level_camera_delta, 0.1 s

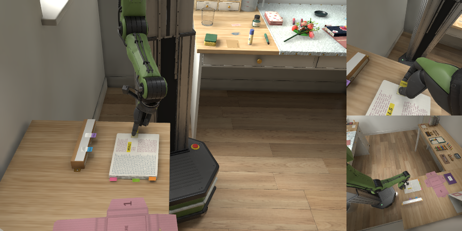R -113 808 989, -31 90 -30, 5 33 94, 5, tips 15 33 124, 16 61 125, 7 44 74, -10 40 66. Base. Camera 827, 2 60 80, 100 -3 0

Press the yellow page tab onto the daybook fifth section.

R500504500508500502499t500501500i500500500m500500499r500500500 B500500500
